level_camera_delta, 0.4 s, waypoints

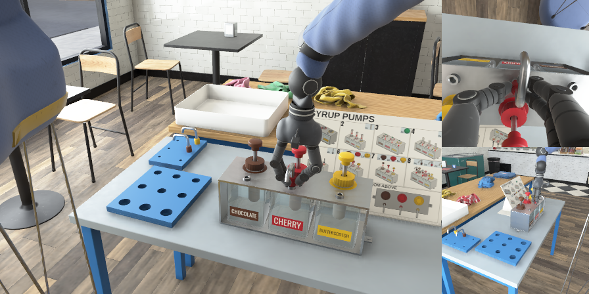R 181 544 920, -3 100 4, -94 -5 35, 7, tips 0 -16 175, 15 12 177, -15 15 178. Base. Camera 727, -1 44 90, 100 2 0

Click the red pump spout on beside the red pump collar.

R500512499499500499493t500524488i500483493m500476489 B501500500
